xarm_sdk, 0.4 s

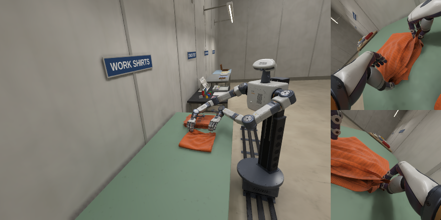R 700 -220 44, 32 34 -88, 61 64 47, 2, tips 17 34 126, 23 51 126, 8 52 127, -13 47 122, -27 49 109. L 531 -109 68, 27 12 -96, -88 -38 -30, 69, tips 15 -6 125, 21 -90 126, 4 -90 125, -13 -90 122, -28 -91 109. Base. Camera 1280 1080 795, -23 -92 -33, -95 28 -11
right.set_servo_cartesian([699.8, -220.0, 44.2, 152.0, -0.1, 136.1])
right.set_gripper_position(17)
right.move_thumb(16.6, 34.4, 125.5)
right.move_index(23.0, 50.9, 125.9)
right.move_middle(8.1, 51.7, 126.8)
right.move_ring(-12.8, 47.3, 121.9)
right.move_little(-27.3, 48.8, 108.7)
left.set_servo_cartesian([530.5, -109.0, 68.4, -162.8, -0.1, -66.5])
left.set_gripper_position(613)
left.move_thumb(15.1, -6.0, 124.5)
left.move_index(21.0, -90.2, 125.6)
left.move_middle(4.3, -90.3, 125.1)
left.move_ring(-12.7, -90.0, 121.8)
left.move_little(-27.7, -91.0, 108.6)
base.move(0.0, 0.0, 0.0)

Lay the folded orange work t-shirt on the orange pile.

right.set_servo_cartesian([699.9, -220.1, 44.5, 152.0, -0.1, 136.1])
right.set_gripper_position(0)
right.move_thumb(19.2, 71.0, 108.6)
right.move_index(18.3, 30.6, 116.5)
right.move_middle(5.3, 39.5, 120.4)
right.move_ring(-12.7, 47.9, 121.7)
right.move_little(-27.2, 48.7, 108.7)
left.set_servo_cartesian([534.1, -112.9, 50.5, -164.9, 0.3, -62.5])
left.set_gripper_position(621)
left.move_thumb(15.1, -4.0, 124.5)
left.move_index(21.1, -90.0, 125.6)
left.move_middle(4.3, -88.6, 125.1)
left.move_ring(-12.7, -89.7, 121.8)
left.move_little(-27.8, -91.3, 108.7)
base.move(0.0, -0.1, 0.0)
